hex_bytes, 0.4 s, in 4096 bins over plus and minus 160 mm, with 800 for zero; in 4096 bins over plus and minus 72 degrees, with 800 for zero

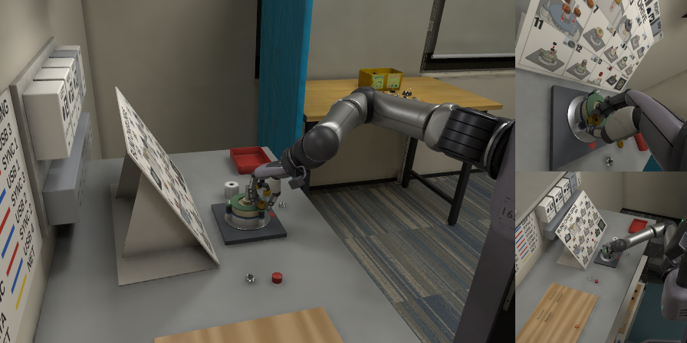R 27 473 825, -10 99 6, -86 -12 50, 12, tips 13 24 105, 20 50 105, 5 48 105, -9 34 55. Base. Camera 546, 2 43 90, 100 -4 0

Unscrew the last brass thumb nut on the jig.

7F57F980980B87E3C7FFF80887E7BC7F37B37E17F37B57D38008007EF800800800
